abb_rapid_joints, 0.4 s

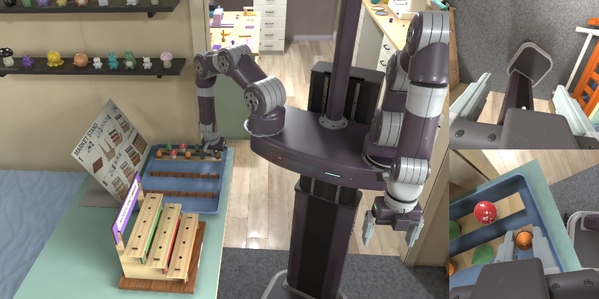R joints 112 62 37 81 55 -23 2, -142 -509 41, -37 -8 -92, -21 98 0, 26. L joints 17 2 27 136 -1 16 10, 267 251 313, 0 0 -100, 43 -90 0, 94. Torso joints 950. Base. Camera 999 246 1054, -69 -43 -59, -51 86 -4
T_ROB_R: MoveAbsJ [111.6,62.4,37.3,81.0,54.7,-22.8,1.8], vmax, fine, tool0;
T_ROB_R: g_MoveTo 25.7;
T_ROB_L: MoveAbsJ [16.9,1.7,27.2,135.5,-0.7,15.7,9.5], vmax, fine, tool0;
T_ROB_L: g_MoveTo 94.0;
Set_torso [950.2];
Set_base [0.0,0.0,0.0];

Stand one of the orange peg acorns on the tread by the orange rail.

T_ROB_R: MoveAbsJ [105.7,49.1,50.9,88.3,37.5,-28.5,13.8], vmax, fine, tool0;
T_ROB_R: g_MoveTo 0.0;
